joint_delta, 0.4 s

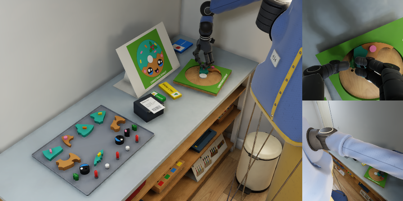R joints 97 128 -122 108 -65 -12 -44, 118 -821 43, 0 1 -100, -39 92 1, 13, tips 0 -19 160, 15 15 160, -15 17 160. Torso joints 859. Camera 851 949 1276, -18 -76 -63, -98 22 1

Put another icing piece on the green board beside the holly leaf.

R496501507503497502502502t500500499i500502500m500501500
